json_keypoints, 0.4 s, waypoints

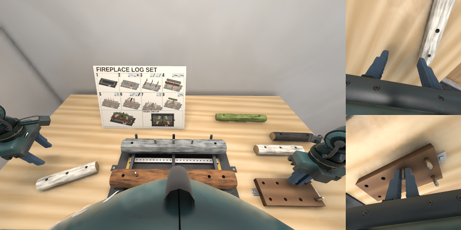R 272 -420 46, -16 4 -99, -23 -97 0, 9. L 316 474 101, 1 0 -100, -95 -30 -1, 58. Base. Head 2 46. Camera 110 3 528, 70 2 -72, 3 -100 0
{"right": {"points": [291.6, -425.0, 164.0, 275.3, -405.4, 45.8, 268.4, -434.0, 45.6]}, "left": {"points": [314.8, 474.2, 221.0, 278.5, 462.3, 100.7, 353.3, 485.8, 101.4]}, "base": [0.0, 0.0, 0.000], "head": [0.034, 0.802]}

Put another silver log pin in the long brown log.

{"right": {"points": [291.6, -424.9, 166.0, 274.3, -409.4, 47.7, 269.4, -430.0, 47.7]}, "left": {"points": [314.0, 474.1, 220.9, 278.3, 462.4, 100.4, 353.1, 485.5, 101.4]}}
